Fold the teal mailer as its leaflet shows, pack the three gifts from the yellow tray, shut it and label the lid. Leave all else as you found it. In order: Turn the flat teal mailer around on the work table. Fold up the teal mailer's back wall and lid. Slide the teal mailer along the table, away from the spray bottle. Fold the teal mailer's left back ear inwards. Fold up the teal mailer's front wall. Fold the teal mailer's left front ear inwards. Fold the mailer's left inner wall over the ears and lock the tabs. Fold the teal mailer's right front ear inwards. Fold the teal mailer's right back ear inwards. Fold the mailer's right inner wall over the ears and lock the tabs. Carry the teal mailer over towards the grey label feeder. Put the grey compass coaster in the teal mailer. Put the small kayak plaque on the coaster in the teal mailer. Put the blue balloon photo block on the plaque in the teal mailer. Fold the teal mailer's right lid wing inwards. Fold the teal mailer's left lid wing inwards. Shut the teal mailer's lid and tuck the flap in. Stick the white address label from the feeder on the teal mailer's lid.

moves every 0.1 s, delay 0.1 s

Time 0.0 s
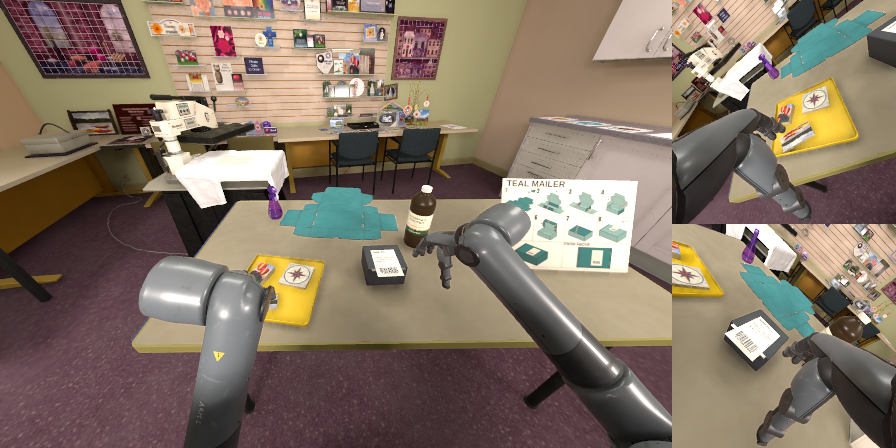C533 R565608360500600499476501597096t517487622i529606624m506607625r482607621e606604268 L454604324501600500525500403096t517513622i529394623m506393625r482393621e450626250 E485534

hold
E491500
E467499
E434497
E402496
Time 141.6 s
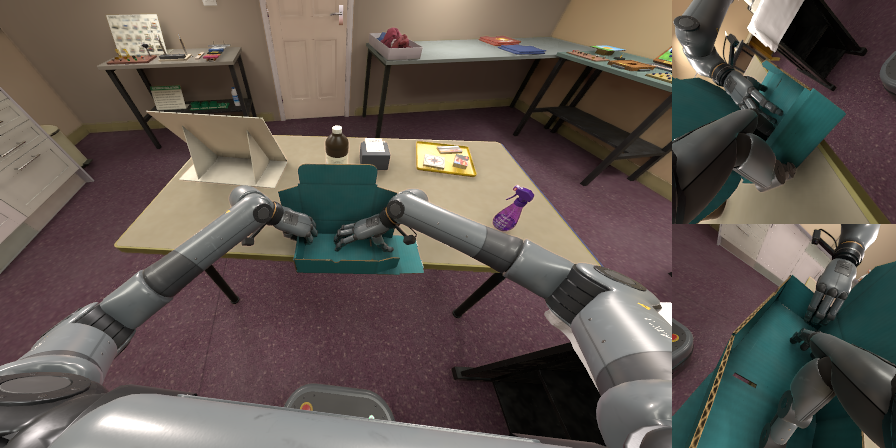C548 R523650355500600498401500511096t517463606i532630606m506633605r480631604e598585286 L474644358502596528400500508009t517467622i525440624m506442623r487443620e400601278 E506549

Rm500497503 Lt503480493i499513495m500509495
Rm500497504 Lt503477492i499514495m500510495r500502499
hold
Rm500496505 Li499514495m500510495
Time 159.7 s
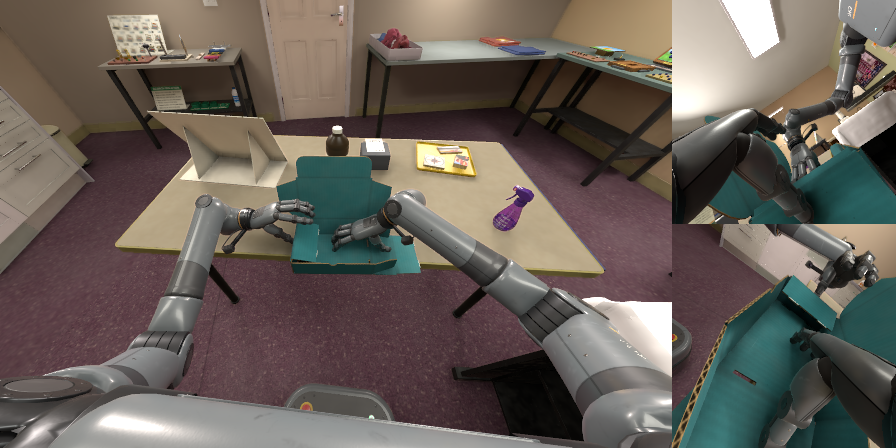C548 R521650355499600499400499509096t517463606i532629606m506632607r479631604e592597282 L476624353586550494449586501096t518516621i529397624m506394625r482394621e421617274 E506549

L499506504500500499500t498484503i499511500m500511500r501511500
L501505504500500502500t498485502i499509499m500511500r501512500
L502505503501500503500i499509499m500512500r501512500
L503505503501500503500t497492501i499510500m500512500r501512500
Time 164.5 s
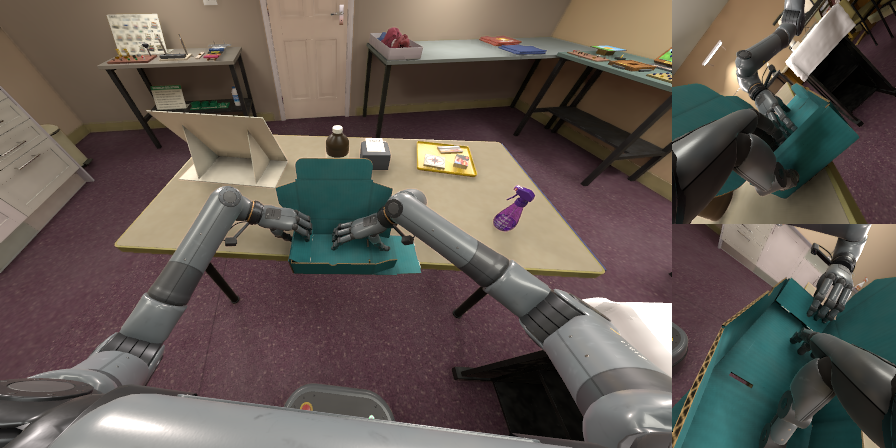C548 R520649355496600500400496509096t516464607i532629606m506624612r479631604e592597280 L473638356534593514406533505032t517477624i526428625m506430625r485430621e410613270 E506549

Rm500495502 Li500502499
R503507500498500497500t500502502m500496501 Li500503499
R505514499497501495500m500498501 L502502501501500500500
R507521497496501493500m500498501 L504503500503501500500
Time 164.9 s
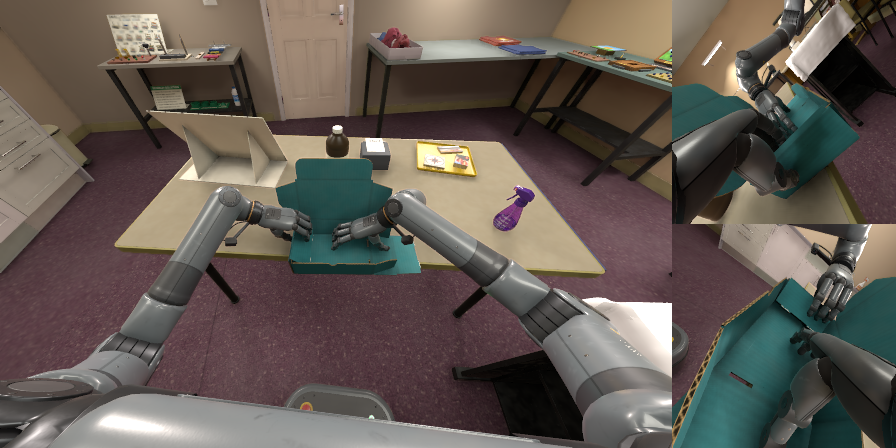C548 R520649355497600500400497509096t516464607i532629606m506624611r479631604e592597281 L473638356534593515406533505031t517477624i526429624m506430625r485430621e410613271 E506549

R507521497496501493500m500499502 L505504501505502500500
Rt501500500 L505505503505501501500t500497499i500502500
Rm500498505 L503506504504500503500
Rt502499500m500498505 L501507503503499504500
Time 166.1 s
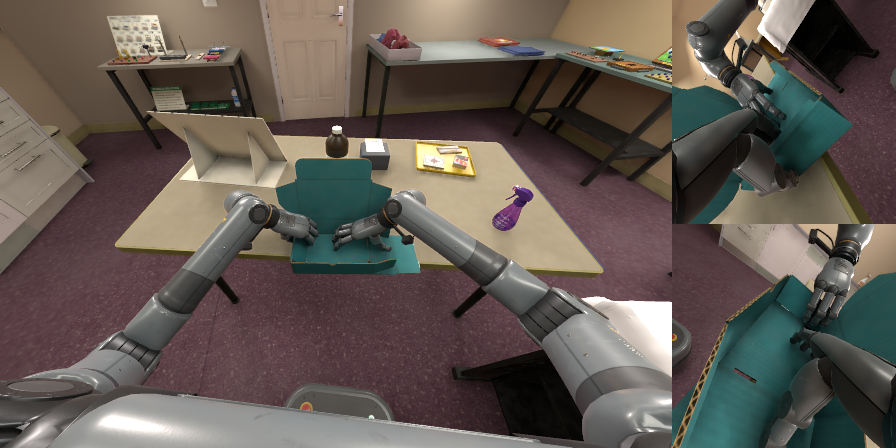C548 R522650355499600499400499510096t517463606i532629606m506633607r479631604e592597282 L474643357504596528400503502031t516477624i526430625m506430625r485430621e409612271 E506549

L501503502499500501500t501495500i500500499
Rm500495505
Rm500495506
Rm500494506 Lt502495499
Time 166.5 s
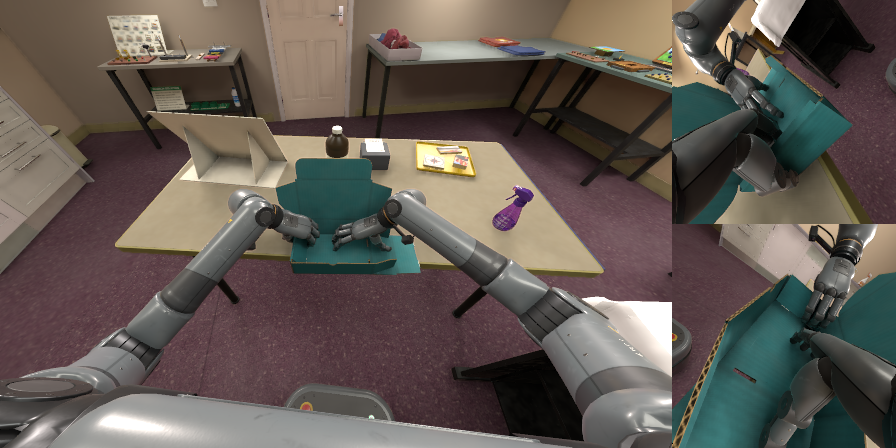C548 R522650355499600499400499510096t517463606i532629606m506633607r479631604e592597282 L474643357500596528400500502031t516477624i526430625m506430625r485430621e410612272 E506549

Lt501497499i500499500m500506500r500505500
Lt501498499
Rm500493506 L500503502m500506500r500505500
L499502502t501493499i500502500m500500499r500503500
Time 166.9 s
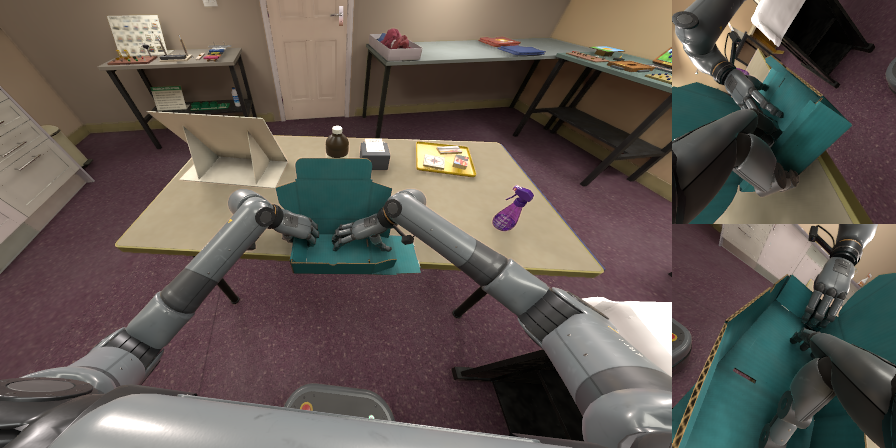C548 R522650355499600499400499510096t517463606i532629606m506633607r479631604e592597282 L474644357500596528400500502030t516478624i526429624m506433625r486433621e410612272 E506549

Lt502482496i499508498m500502498
L499502502t503472492i499514497m500505497
Rm500492506 L499501502t504471491i499514496m500508497
Lt504473491m500507498r500502500
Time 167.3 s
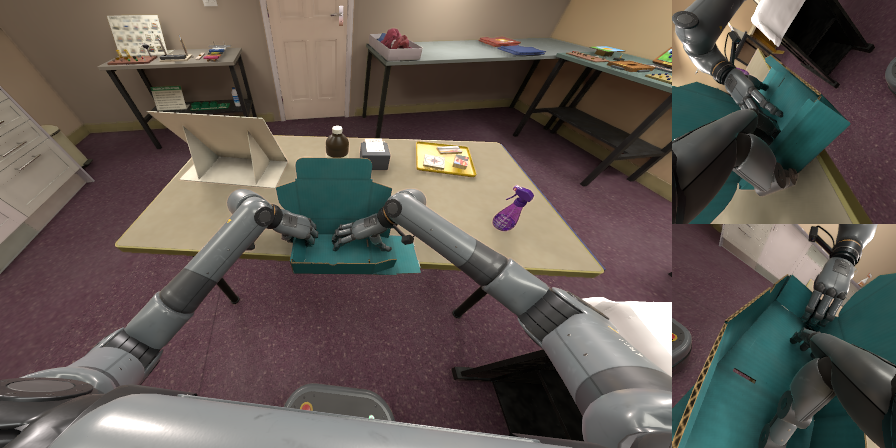C548 R522650355499600499400499509096t517463606i532629606m506632607r479631604e592597282 L474644357500596528400499501021t516473623i525435623m506436624r486436621e409612272 E506549

Lt504476491i499507498m500505499r500503500
L505500501t503477491i500505499m500504499r500504500
Rm500492507 Lt503477491i500505499m500504500
Lt503476491i500505499r500503500
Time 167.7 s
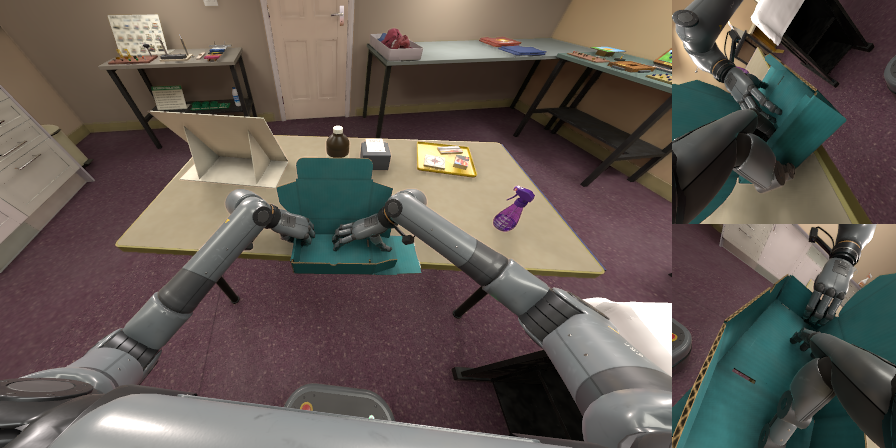C548 R522650355499600499400499509096t517463606i532629606m506632607r479631604e592597282 L473644357500596528400499501007t516466622i524443622m506442622r486439621e409612272 E506549

R503519497 Lm500504499
Lt504476491r500502500
Rm500491507 L506499501
L506497501
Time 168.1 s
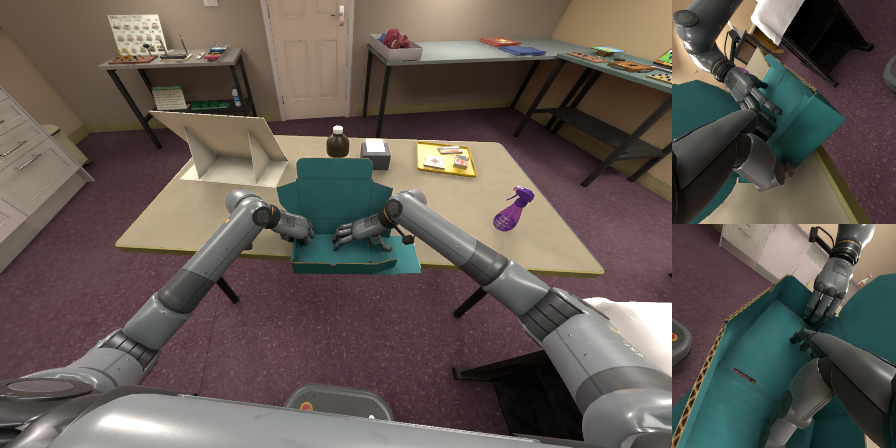C548 R522650355499600499400499509096t517463606i532629606m506632607r479631604e592597282 L473644357499596528400499501005t516466622i524444622m506444622r486442621e409612272 E506549

Rt501500500 L505496501
L505495501
R503519497m500490507 L505494501m500504498
Rt501500501 L505493502
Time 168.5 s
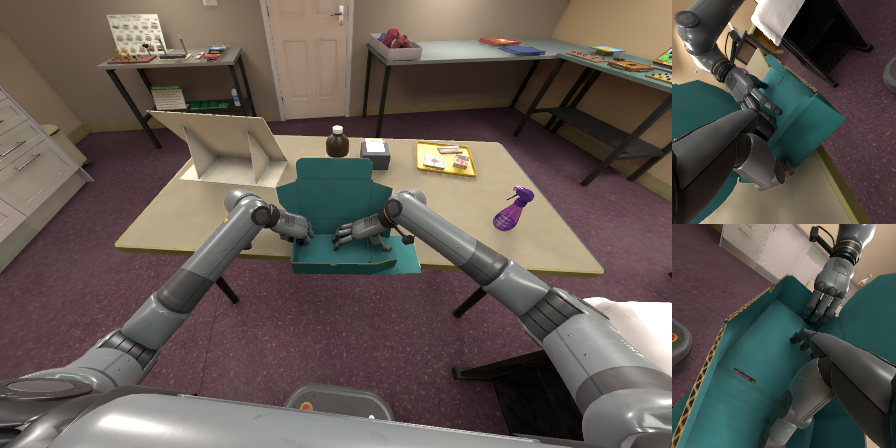C548 R522650355499600499400499509096t517463606i532629606m506632607r479631604e592597281 L472643356500596527400499501005t516465622i524444622m506444623r486442621e409612271 E506549

Rm500490508 L505492502t504474489i500507498m500507497r500503500
hold
Rt500500501 Lm500508497
Rm500489508 L504495501t503474489m500507497r500505498
hold
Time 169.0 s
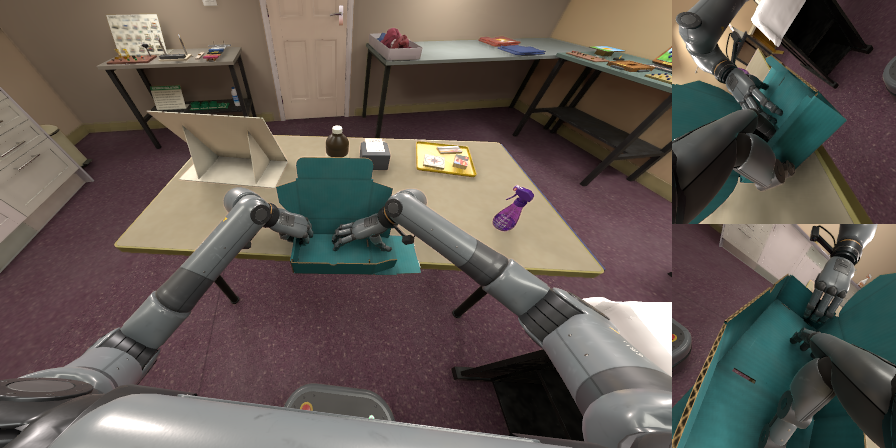C548 R522650355499600499400499509096t517463606i532629606m506632607r479631604e592597281 L472643356500596527400499501004t516465623i524445623m506445623r487444621e409611272 E506549

L504495502501500499500t503475490i500505498
Rm500488508 L503495502506501497500t502480493i500502499m500505497r500503499
L502495502513503494500t502484495i500499500m500504498r500502499
R503519497 L501495502517504492500t501487496i500498501
L501496503518504492500t500489496i500497501m500503498
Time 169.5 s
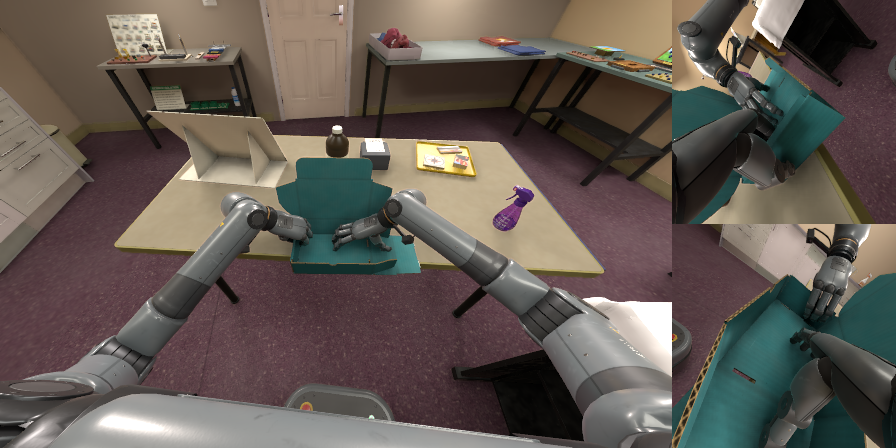C548 R522650355499600499400499509096t517463606i532629606m506632607r479631604e592597281 L472643356505594535400504504005t517466623i524444623m506445623r487445621e408613267 E506549

Rt501500500m500487508 L501499504518504493500t499490497m500503499r500501499
L501502505518504493500t499491498i500501500
L501505505517503494500t499492498m500502499
Rm500487509 L501508506515502496500t498493498i500501500r500501500
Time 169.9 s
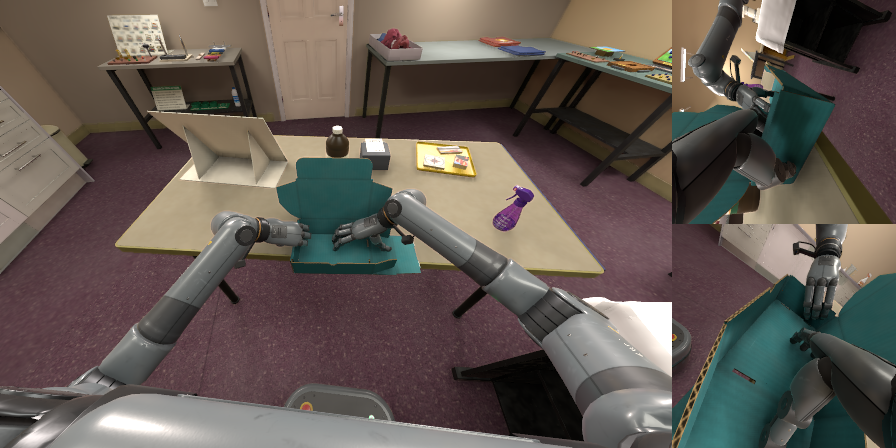C548 R522650355499600499401499510096t517463606i532629606m506632607r479631604e592597282 L472643358517580557402513512007t518466623i525442624m506444623r487444621e406615257 E506549

L501510507509502497500r500501500e506505490
L501512506e506504497
L501516505t499493498
Rm500486508 L501519505t501492498m500500501r500502499
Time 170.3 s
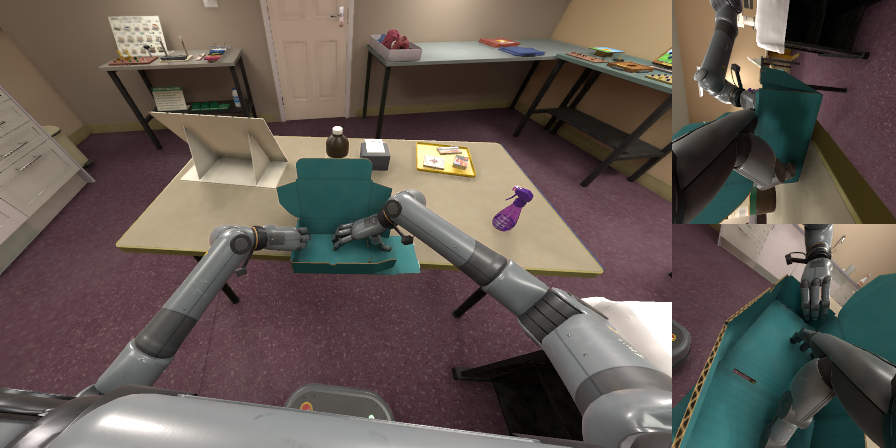C548 R522651356499600500401499510096t516463606i532629606m506632607r479631604e592597283 L472644359522571567402515516007t517467623i524443624m506444623r487444621e407616253 E506549

L501520505
L501519505502501500500
hold
Rm500485508 Lr500501500
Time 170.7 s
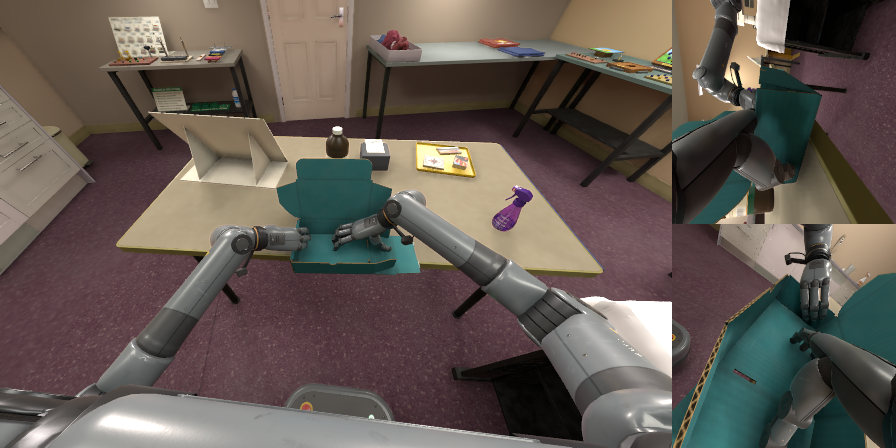C548 R522651356499600500401499511096t516463606i532629606m506632607r479631604e591597283 L472644359522572566402516515007t515467623i524443624m506444624r487444621e407616253 E506549

hold
Rt503501501
hold
Lr500502499
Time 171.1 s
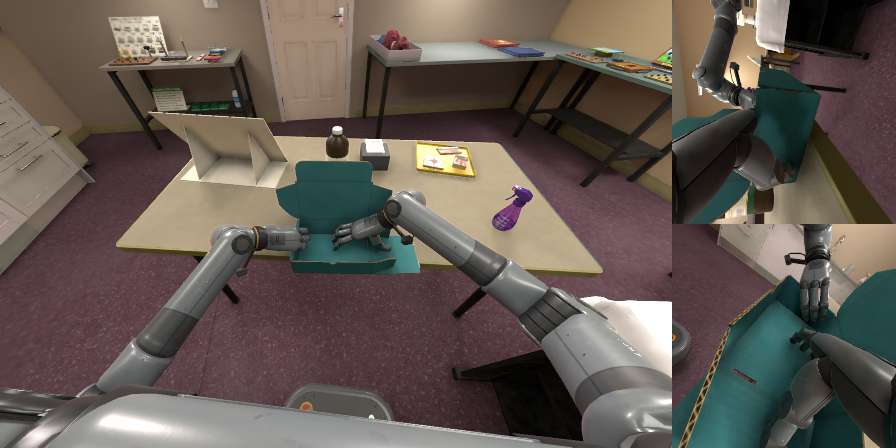C548 R521650356499600500401499511096t516463606i532629606m506632607r479631604e591597283 L472644359521572566402515515007t515467623i524443624m506444624r487444621e407616253 E506549

Rm500485508
R503518498 L501517505t503490497
R502511499 L501515504502501501500t503483495i500504499m500503499r500502499
R501502500m500484508 L500512503t504479493i500506497m500504498r500503499
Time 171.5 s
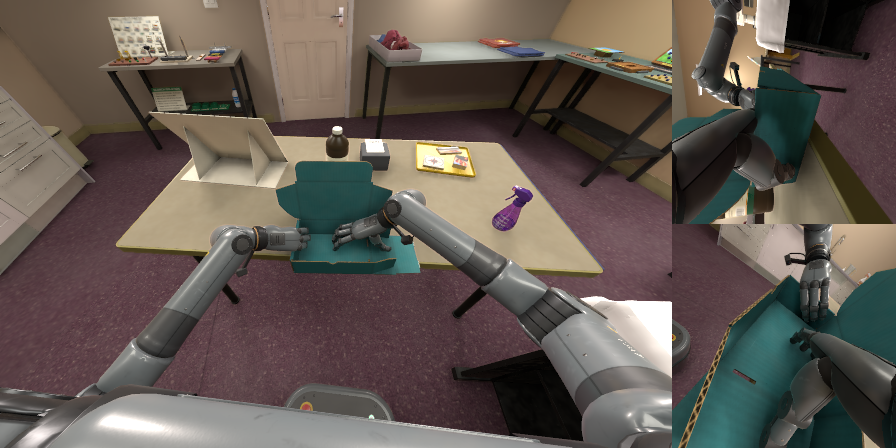C548 R521650356499600499401499510096t516463606i532629606m506632607r479631604e591597283 L472644359521572566402515515007t515467623i524443624m506444624r487444621e407616253 E506549

R500494501 L500509502502501501500
R501487502t499500500 L500506501502500501500t504480493i500506498m500504498r500503499
R501483502m500493503 L500503499t504480493
R500480501m500508496 L500501499501500500500m500505498
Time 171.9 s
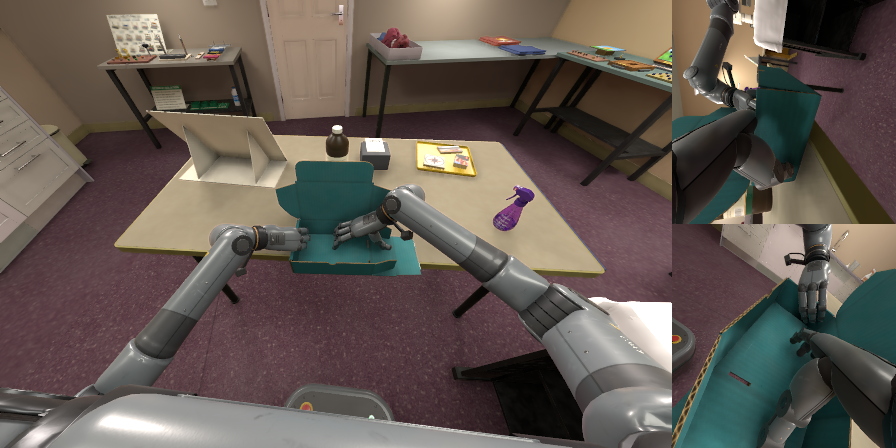C548 R521647354502600497401502510096t519464607i532629606m506618614r479631604e592595283 L472644358520573566402513515005t515465623i524444623m506444624r487444621e407616251 E506549

R499483497499502499500m500513493 L500500500501501500500
R498487494500503500500m500512493 L500500501502503500500
R498490492500503500500m500507496 L499500502501503500500
R499489492500503500500 L499499502501503500500i499507497
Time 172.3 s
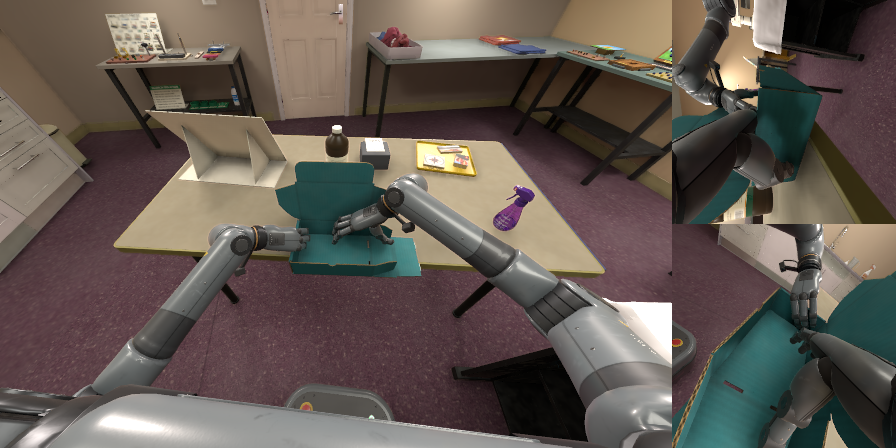C548 R521639353503600496401504512096t518463607i532629606m506628609r479631604e594593282 L472644357521572566402513517005t515465623i524444624m506444624r487443621e406616251 E506549

R499489492500503500500 L499499502501503500500
R499491493500503500500 L500499502500503500500
R499495496
hold
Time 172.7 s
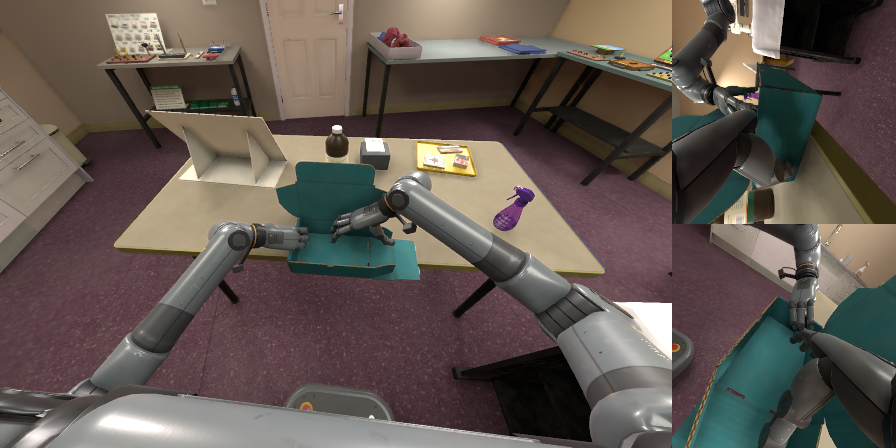C548 R520634350503600496402504517096t518463607i532629606m506631608r479631604e596593280 L472643358523572565403512521005t515465623i524444623m506444624r487443621e405615253 E506549

R500500500
R501500499 L500500500
hold
R500501500
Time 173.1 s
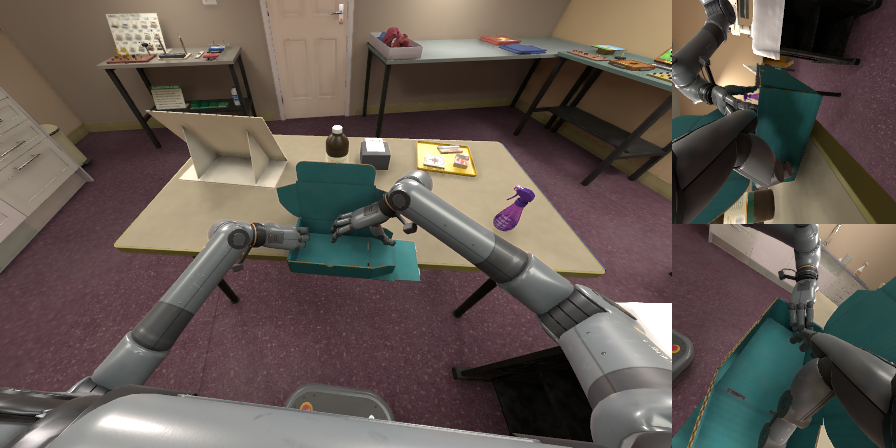C548 R521634349503600496402504517096t518463607i532629606m506631608r479631604e597593280 L472643358524572565403512522005t515465623i524444623m506444624r487443621e405615253 E506549

hold
L500500499
L500499498
L500499498
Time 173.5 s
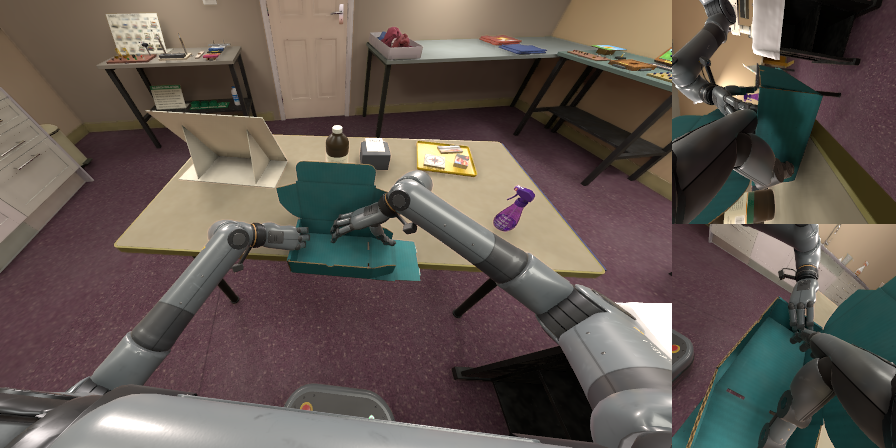C548 R520634349503600496402504517096t518463607i532629606m506631608r479631604e597593280 L472643358524572565403512522005t515465623i524444623m506444624r487443621e405615253 E506549

hold
hold
Rt499501500i500499501m500499501r500499501 L501500499499499501500t503483494
Rt499506505i499494506m500493506r501493506 L502499498499498502500t501492498i500503499m500502499r500502499
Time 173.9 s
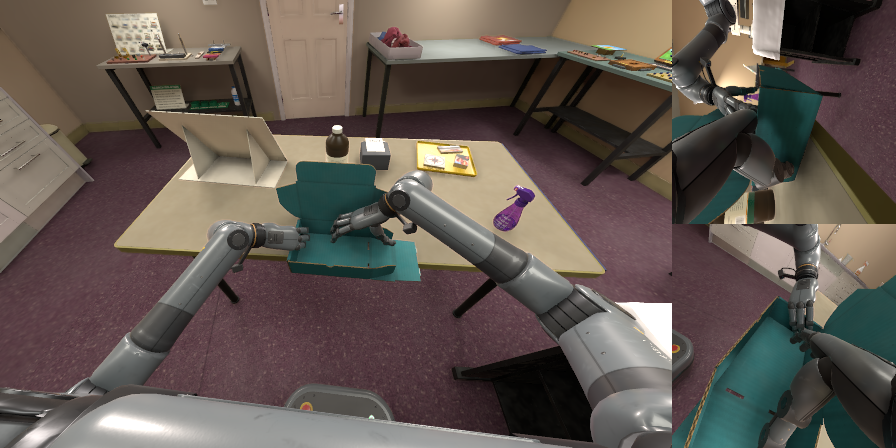C548 R520634349503600496402504517096t518463607i532629606m506631608r479631604e597593280 L472643357523572565403512521005t515465623i524444623m506444624r487443621e405615253 E506549

Rt499510509i499489510m500488510r501488510 L502499497498497503500t500501500i500499500m500499500r500499500
Rt500512509i499489509m500488510r501488510 L501500497498497503500
Rt500512507i499488509m500488509r501488509 L501500498498497503500t500501500i500498500m500498500r500498500
Rt500510505i499487508m500487508r501488508 L501499498497497504500t500502500i500498500m500498500r500497500
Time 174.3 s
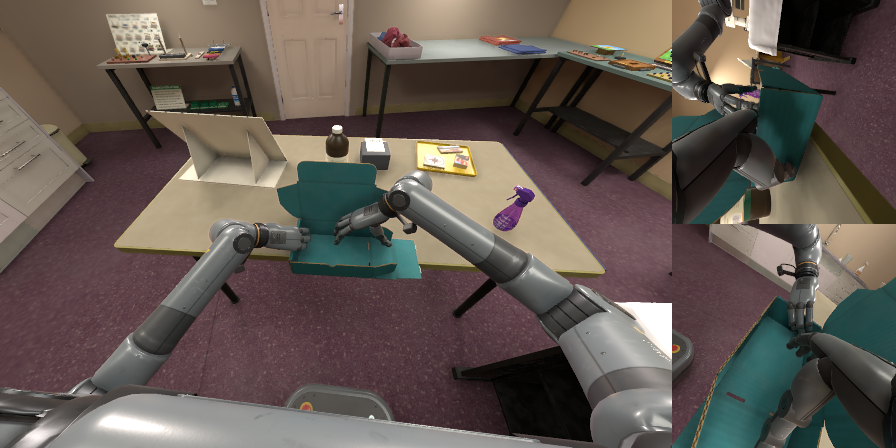C548 R520634349503600496402504517096t517474615i531619615m506620617r481619614e597593280 L472643356517575564402508517008t515467623i525442624m506442625r486442621e405615253 E506549

Ri499489507m500494503r501492505 L502493498492498505500t500504500i500496500m500496500r500496500
Ri499493504m500494503r501494503 L502487499487498505500t501510500i501490501m500489500r499492500
Rm500497502r500496502 L501484501485497505500t501514500i501484501m500488500r499488500
Rt500503501i500498501m500497502 L501483501485497505500t501517500i502481501m500483500r499484500
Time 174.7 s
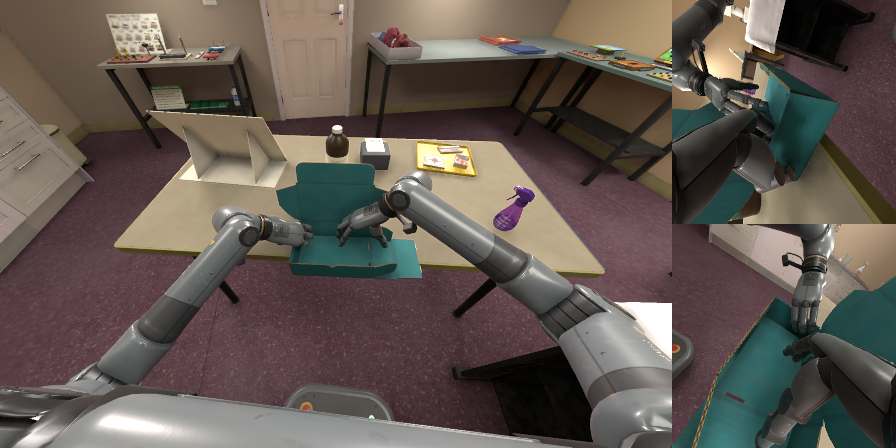C548 R520634349503600496402504517096t517483620i529608623m506610623r482609620e597593280 L472640355509584553401503513021t515473623i525435624m506435624r486436621e405614258 E506549

Rt500501501m500498501 L501480502485499504500t501518500i502480500m500483500r498481500
Rt500501499i500497501m500497500 L500475502486500502500t501514500i501487500m500485500r499485500
Rt500499500i500499500m500499500 L500472502486500501500m500490500r499489500e505490529
Rt500503501i500501500 L501474502487500501500
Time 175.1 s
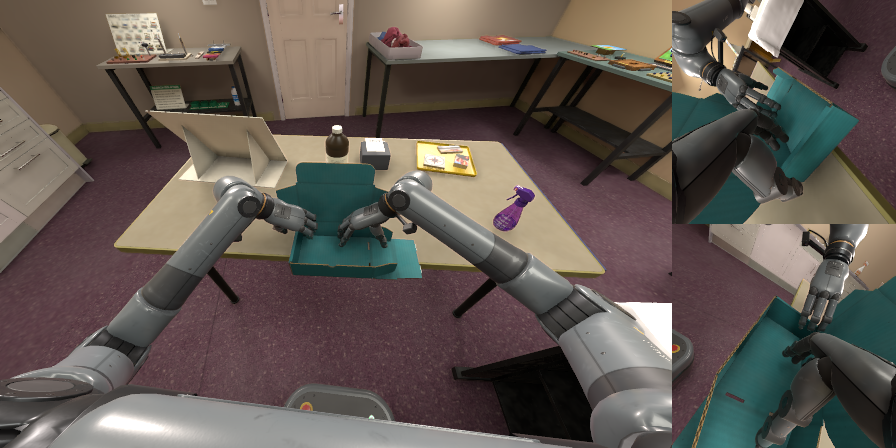C548 R520634349503600496402504517096t517484620i529605624m506607624r482607621e597593280 L472630356503594533401500511061t517492624i527414625m506416625r484416621e405609271 E506549

Rt500504502m500501500 L501484501492500500500t500501500
Rt500503502
L500500500500500500500
L500500500
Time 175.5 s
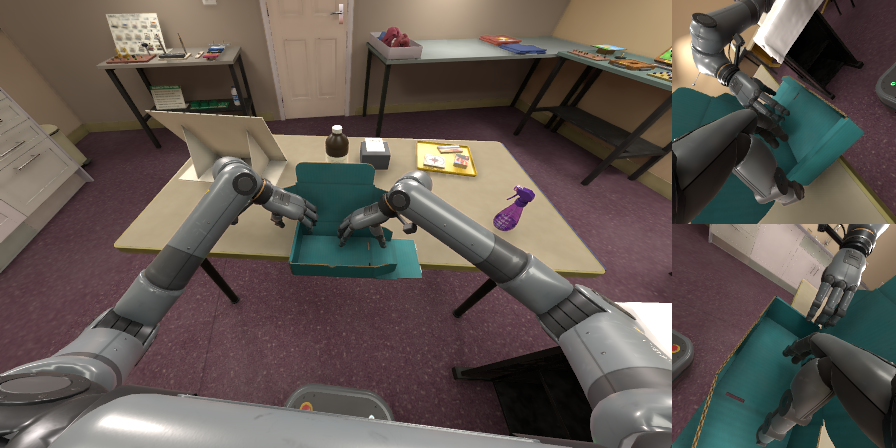C548 R520634349503600496402504517096t517486622i529607623m506607625r482607621e597593280 L472625356503597524401500511065t517494623i527413625m506413625r484413621e407606278 E506549

hold
hold
R512489494499501499500 L512500496495494500500
R523478487499502499500 L524500492489488499500
R528479480499501501500 L529499491487487499500
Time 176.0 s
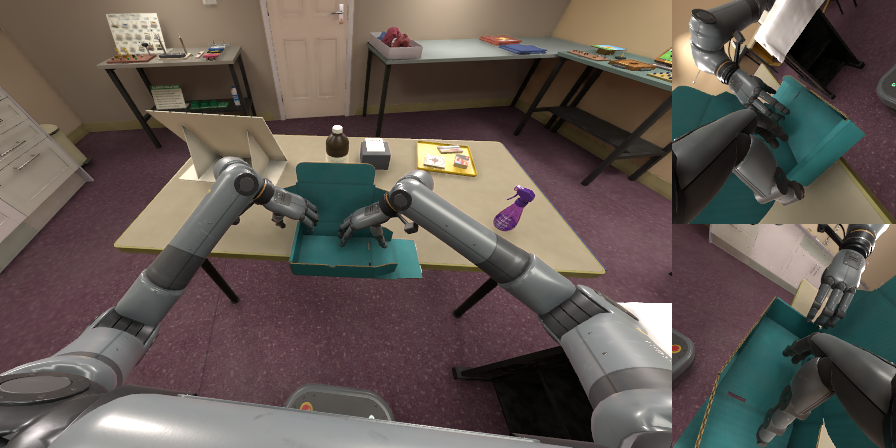C548 R523632348504600495402505518096t517487621i529607623m506607624r482607621e599592279 L475625355502598521400501507065t517494623i527413625m506413625r484413621e409607279 E506549

R528487475499500503500 L529502491487487500500
R525495471499499505500 L526511492488488500500
R524500468499499506500 L522522494490489499500
R524502467500498507500 L513534497495494499500
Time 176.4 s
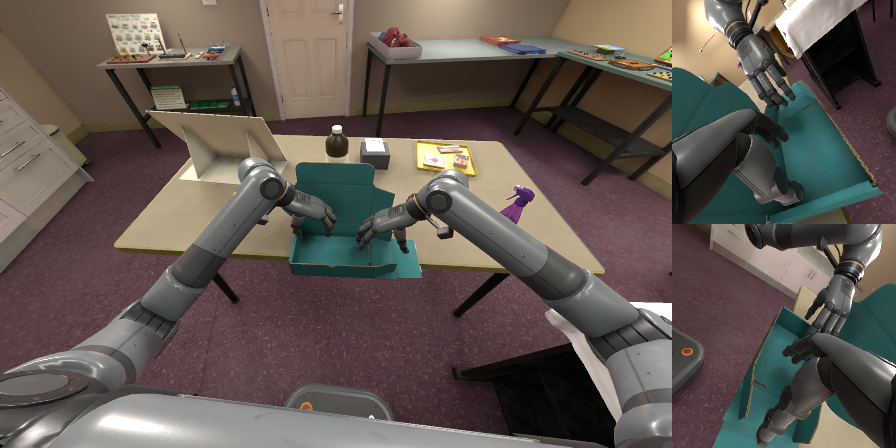C548 R534626338500600495402500518096t517487621i529607623m506607624r482607621e609590268 L486627350500600501401500487065t517494623i527413625m506413625r484413621e415609282 E506549

R524502467500498507500 L504541499
R523503468499498507500 L499537499500500500500
R523503467499498507500 L499527500
R523503467499498507500 L499521500
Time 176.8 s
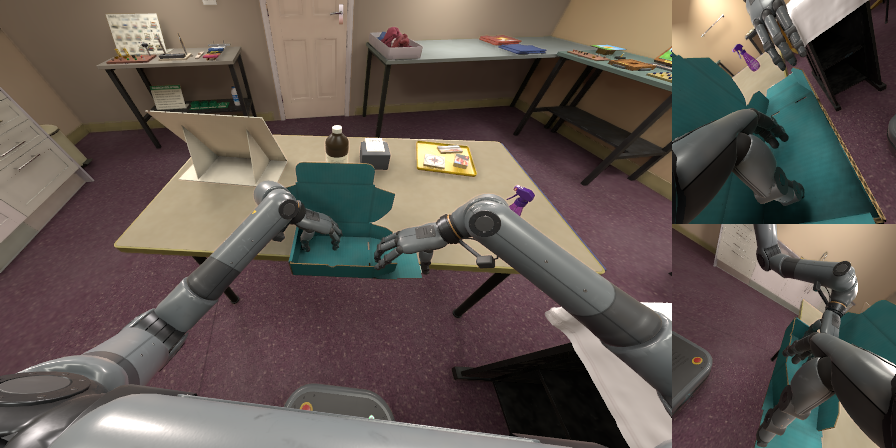C548 R544626323489599495402490516096t517487621i529607623m506607624r482607621e618588249 L490643349500600496402500482065t517494623i527413625m506413625r484413621e417612279 E506549

R523505469499498506500 L500517500
R514516482e504495478 L499515500
R505529496499499501500 L498515500m500498501
R501535504 Li500499500m500497501
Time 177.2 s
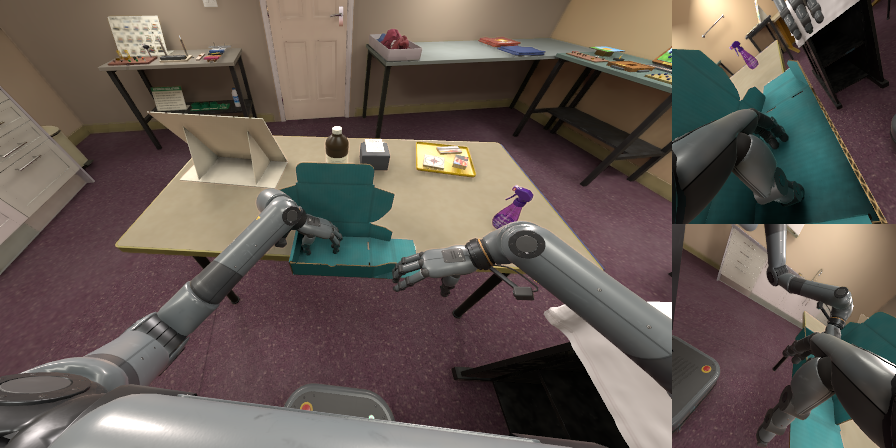C548 R552630311481598495403481513096t517487621i529607623m506607624r482607621e622585235 L490646351501600498402501482065t516495623i527413625m506415624r484413621e417613279 E506549

R500533504 Lt500498501
R500520502 Lm500496502
hold
Lt500497500i500498500m500495501
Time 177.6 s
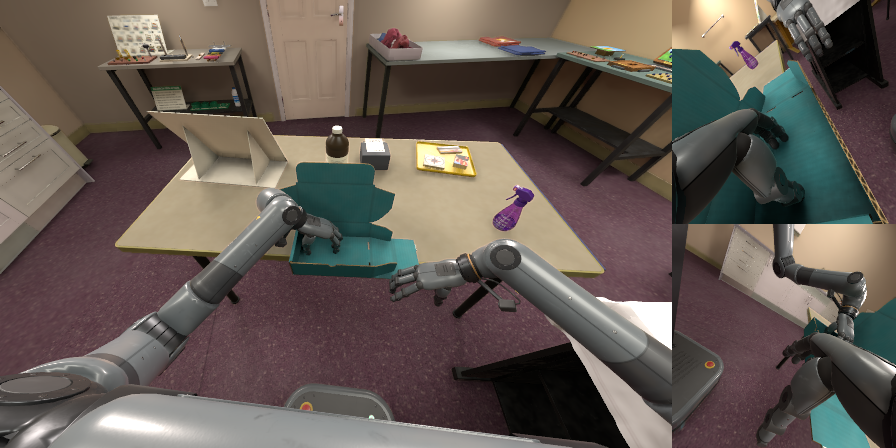C548 R552642311480598494403481513096t517487621i529607623m506607624r482607621e619589234 L490646351501600498402500482065t517495624i527414625m506415624r484413621e418613279 E506549

hold
Lm500494502
hold
R500501503 Lm500494502
R500501504
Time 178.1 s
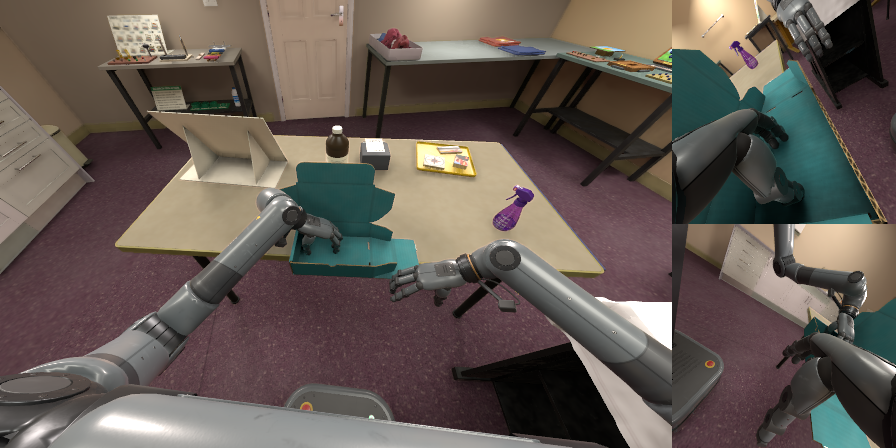C548 R553642311481598494403481513096t517487621i529607623m506607624r482607621e620589234 L490646351501600498402500482065t517495623i527413625m506414624r484413621e418613279 E506549

R500501504
Lm500493502
Lt501497501
hold
R501500509500501498500 Lm500492502
